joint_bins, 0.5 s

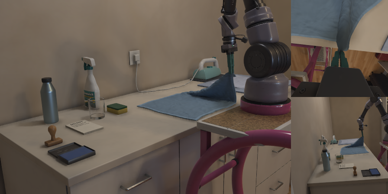R joints 10 18 -32 126 -5 50 -62, 535 -362 177, -10 0 -100, 3 -100 0, 4. Camera -317 1015 456, 71 -66 -25, -68 -73 -4

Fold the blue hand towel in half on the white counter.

76 109 135 153 108 134 198 0
